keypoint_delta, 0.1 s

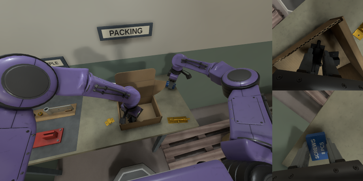R 263 597 558, 0 100 0, -49 0 -87, 44. L -27 592 288, 0 100 0, -84 0 55, 28. Base. Camera 629, 0 77 64, 100 0 0

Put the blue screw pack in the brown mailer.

R502460486496501497504500503 L475437501510503493516498504 B500500500
